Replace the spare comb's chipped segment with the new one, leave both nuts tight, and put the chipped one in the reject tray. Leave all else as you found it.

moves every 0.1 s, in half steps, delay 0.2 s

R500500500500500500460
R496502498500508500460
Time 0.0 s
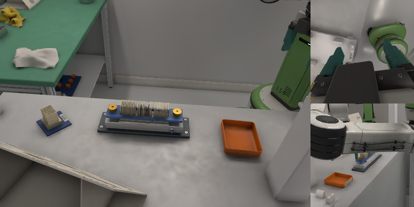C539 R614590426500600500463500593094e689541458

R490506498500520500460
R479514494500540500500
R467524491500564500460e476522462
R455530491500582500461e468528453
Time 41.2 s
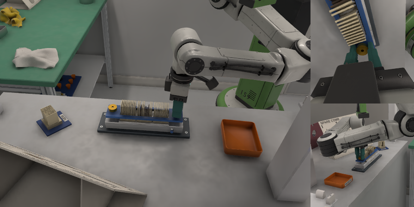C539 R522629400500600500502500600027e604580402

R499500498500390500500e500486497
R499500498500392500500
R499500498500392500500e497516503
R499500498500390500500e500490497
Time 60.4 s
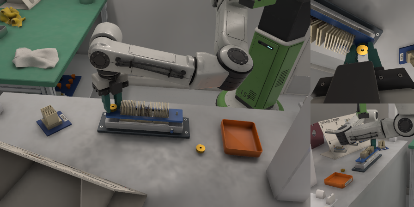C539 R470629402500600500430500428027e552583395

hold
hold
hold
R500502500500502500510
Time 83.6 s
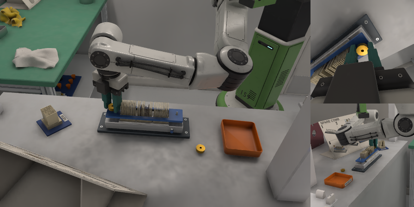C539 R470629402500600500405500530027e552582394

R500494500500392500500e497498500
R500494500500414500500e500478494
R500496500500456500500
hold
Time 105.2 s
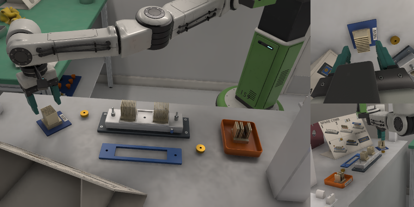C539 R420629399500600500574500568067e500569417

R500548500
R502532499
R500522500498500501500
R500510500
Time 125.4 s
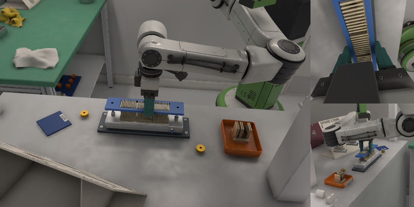C539 R500627401500600500505500600055e582576394

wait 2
R500504500
R500512500
R500520500e498504501
R500522500
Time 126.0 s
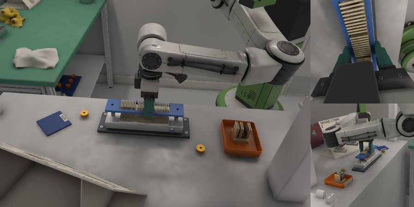C539 R500628401500600500505500600055e582577394

R500520500
R500516500
R500510500
hold
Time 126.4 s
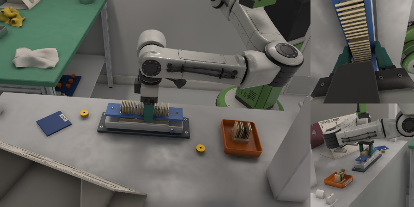C539 R500632401500600500505500600055e582578394

hold
R500500503500500500515
hold
hold
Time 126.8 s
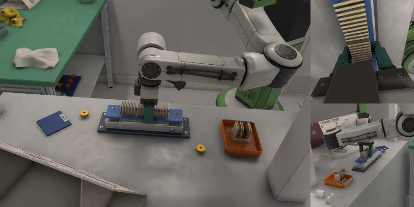C539 R500633401500600500505500600055e582579394

R500500500
hold
hold
R500492500
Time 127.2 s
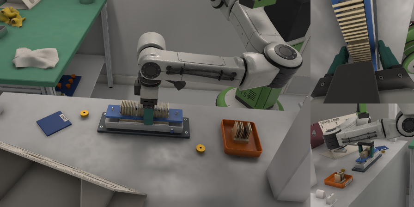C539 R500633401500600500505500600070e582579394

R500476500
R504458499
R515444496
R535440486
R561450473500502500500
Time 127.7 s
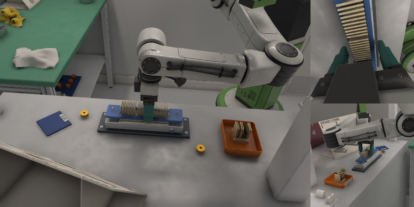C539 R500627401500600500505500600070e583575394

R582468457
R591492444
R593516440
R590536440
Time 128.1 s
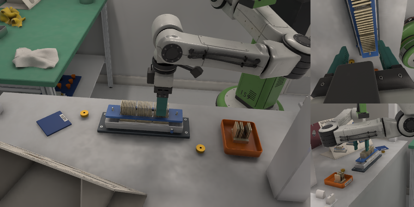C539 R514619394500600500506500600070e598572397

R586548443
R578556450
R563554460
R542540472
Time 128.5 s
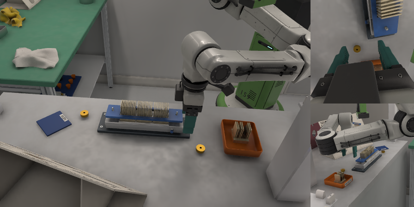C539 R534628380500600500506500600070e612577406

R524522485
R510508494499498498500
hold
hold
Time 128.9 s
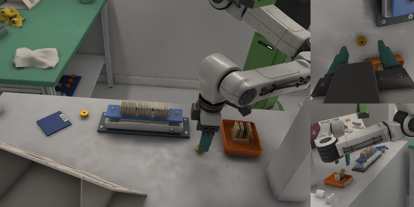C539 R540634376500600500505500600070e616580409

hold
hold
R498498501
hold
hold
R500498500
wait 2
R500512500500500500470
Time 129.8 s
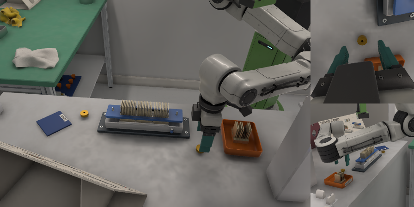C539 R540634376500600500505500600070e616580409

R498528501
R498542501e500518506
R500548500e500518506
R500540500
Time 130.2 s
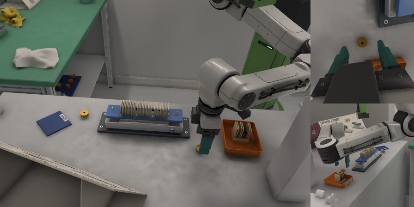C539 R540640376500600500505500600055e615582409

R500526500
R500512500
hold
hold
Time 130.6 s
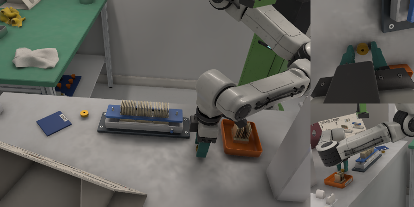C539 R540645376500600500505500600040e615585410

hold
R500498500500500500460
hold
hold
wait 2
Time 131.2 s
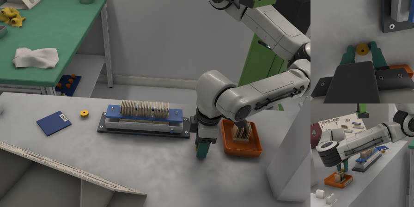C539 R540645376500600500505500600030e615585410

hold
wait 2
R500492500
R500480500
R497462505500492500500
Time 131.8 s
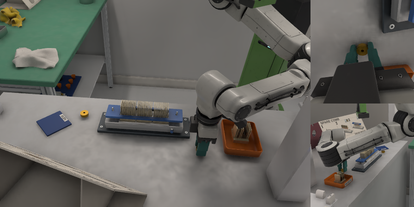C539 R540645376500600500505500600027e615585410

R492448512500478500500
R484442521500456500500
R475442532500432500500e491488489
R470446539500416500500e484482484
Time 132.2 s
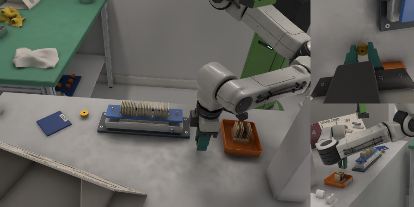C539 R539637378500600500494500600027e615582409

R466450544501408502500e483462480
R466456544501404502500e482468481
R466458544500404500500e479458478
R465462545500404500500e473462478
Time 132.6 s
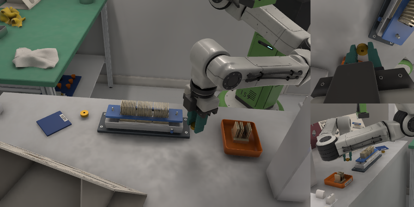C539 R531625387500600500431500573027e612576405

R465466545501404502500e473474481
R468476540501412502500e474490485
R476488533503428500500e481474487
R482506525500448500500e487476490
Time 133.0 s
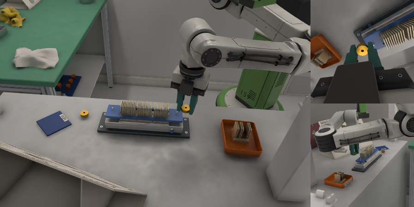C539 R524618396500600500401500514027e606571401

R489528515500470500500e492504496
R494538505500486500500e497518500
R498534501e503522503
R500520500e503516503
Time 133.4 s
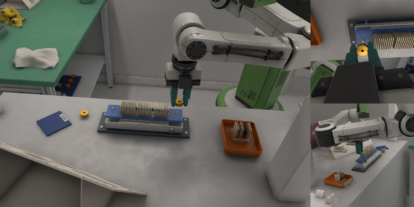C539 R522621400500600500401500489027e604569400

R501508502e501506502
R500502500500500500500e503500500
Re503500500
hold
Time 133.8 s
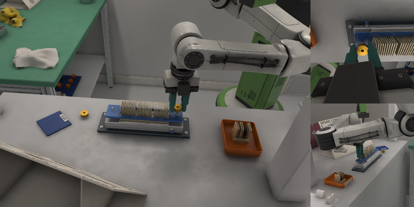C539 R522625400500600500401500488027e604571400

hold
R502502499
R502504499
R502508499
R500510500
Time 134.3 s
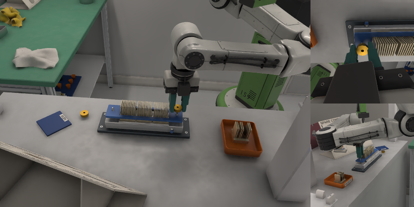C539 R522626400500600500401500488027e604572400

R500514500
R500516500
hold
R500502500
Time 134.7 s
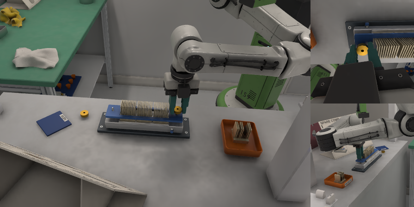C539 R522628400500600500401500488027e604574401

hold
hold
R500502500500544500500
R502502499500588500500e500482497
R502502499500608500500
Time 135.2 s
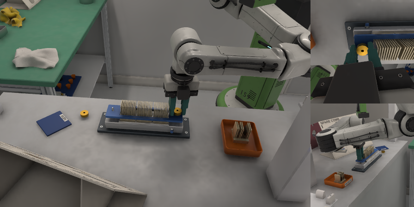C539 R522629400500600500400500508027e604573401

R502502499500610500500
R500502500500612500500e500482497
R500502500500612500500
R502502499500610500500
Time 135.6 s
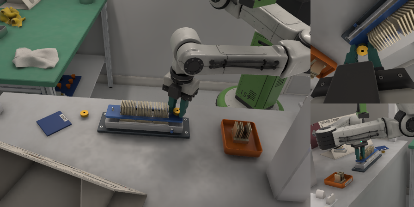C539 R522629400500600500435500576027e604569400

R502502499500610500500
R502502499500612500500
R502502499500612500500
R502502499500612500500e501508502
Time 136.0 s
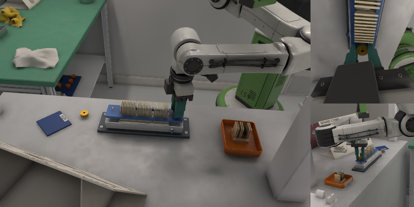C539 R522629400500600500499500600027e604568400

R502502499500612500500
R502502499500610500500
R502502499500610500500
R502502499500612500500e501504502
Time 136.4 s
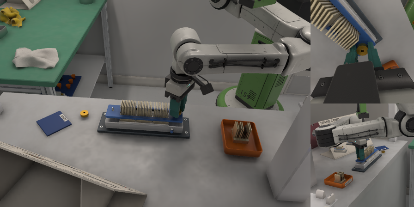C539 R522629400500600500571500571027e604568400

R502502499500612500500
R502502499500610500500e501506502
R502502499500610500500
R502502499500612500500
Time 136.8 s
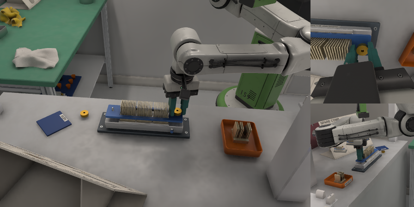C539 R522629400500600500600500500027e604568400

R502502499500612500500
R502502499500612500500e501508502
R502502499500604500500
R502500499500566500500
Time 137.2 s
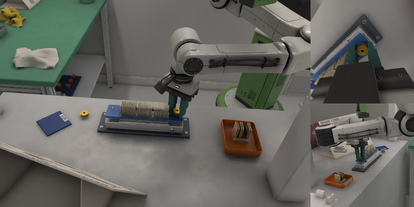C539 R522629400500600500570500428027e604568400

R502500499500526500500
R502500499500506500500
hold
hold
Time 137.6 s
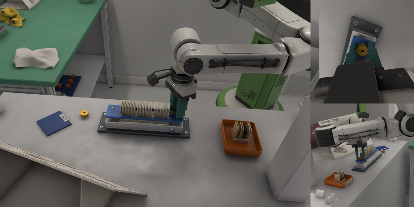C539 R522629400500600500546500411027e604568400

R502502499500500500510
R502502499500500500506
hold
hold
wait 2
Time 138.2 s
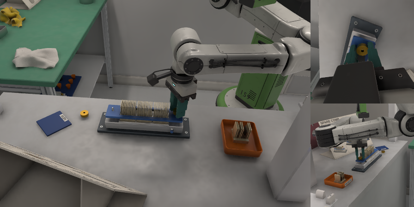C539 R522629399500600500546500411033e604568400

R498488501
R498470501e500502500
R500460500e499492498
R500464500e499494498
